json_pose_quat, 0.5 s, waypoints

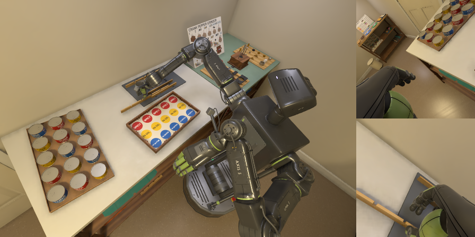R 479 -525 66, 2 1 -100, 37 -93 0, 28, tips 15 25 124, 24 68 126, 7 68 125, -10 41 66, -22 39 59. L 424 28 246, 0 0 -100, -100 0 0, 96, tips 15 12 123, 21 -106 124, 4 -106 125, -13 -107 122, -28 -104 102. Base. Camera 626 220 851, -31 -52 -80, -92 37 12
{"right": {"position": [0.479, -0.525, 0.066], "rotation": [0.002, -0.982, -0.187, -0.009], "gripper": 0.028, "thumb": [0.015, 0.025, 0.124], "index": [0.024, 0.068, 0.126], "middle": [0.007, 0.068, 0.125], "ring": [-0.010, 0.041, 0.066], "little": [-0.022, 0.039, 0.059]}, "left": {"position": [0.424, 0.028, 0.246], "rotation": [0.000, 0.707, -0.708, -0.001], "gripper": 0.096, "thumb": [0.015, 0.012, 0.123], "index": [0.021, -0.106, 0.124], "middle": [0.004, -0.106, 0.125], "ring": [-0.013, -0.107, 0.122], "little": [-0.028, -0.104, 0.102]}, "base": [0.000, 0.000, 0.000]}

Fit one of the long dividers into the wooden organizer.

{"right": {"position": [0.445, -0.538, 0.064], "rotation": [0.003, -0.983, -0.183, -0.009], "index": [0.024, 0.069, 0.125], "little": [-0.021, 0.039, 0.059]}, "left": {"position": [0.425, 0.029, 0.246], "rotation": [0.000, 0.707, -0.707, -0.001]}}
